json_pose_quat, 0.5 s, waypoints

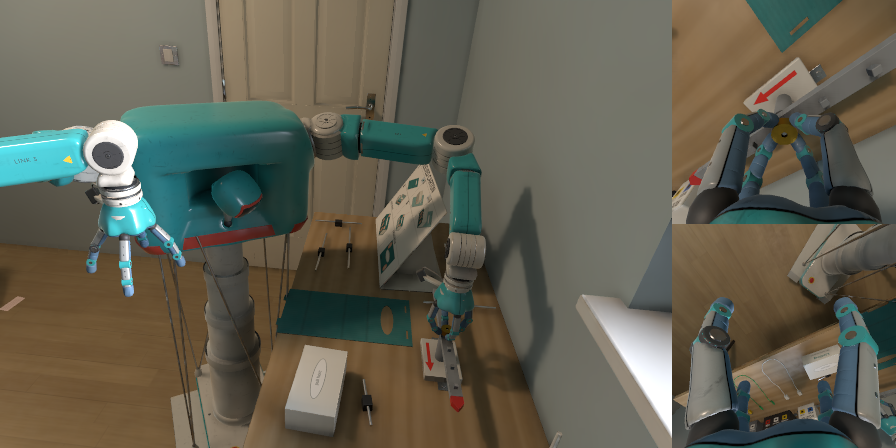R 338 -199 331, -1 0 -100, 20 98 0, 126, tips 0 -73 123, 72 0 123, 0 72 123, -72 0 123. L 475 407 104, 0 0 -100, -93 36 0, 21, tips 0 17 123, 17 0 123, 0 -17 123, -18 0 123. Base. Camera 1049 -148 780, -79 37 -49, 39 92 5
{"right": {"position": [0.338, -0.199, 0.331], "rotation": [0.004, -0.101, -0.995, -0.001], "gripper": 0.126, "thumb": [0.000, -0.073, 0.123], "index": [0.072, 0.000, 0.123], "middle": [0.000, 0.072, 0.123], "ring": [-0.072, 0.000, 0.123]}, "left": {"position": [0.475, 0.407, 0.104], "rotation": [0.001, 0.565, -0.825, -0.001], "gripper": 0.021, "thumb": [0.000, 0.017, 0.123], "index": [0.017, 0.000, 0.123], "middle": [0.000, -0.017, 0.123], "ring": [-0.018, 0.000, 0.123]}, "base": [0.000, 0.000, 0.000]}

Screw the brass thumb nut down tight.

{"right": {"rotation": [0.004, -0.103, -0.995, -0.002]}, "left": {"position": [0.474, 0.407, 0.106], "rotation": [0.002, 0.776, -0.631, -0.001], "gripper": 0.029, "thumb": [0.000, 0.022, 0.123], "index": [0.022, 0.000, 0.123], "middle": [0.000, -0.022, 0.123], "ring": [-0.023, 0.000, 0.123]}}
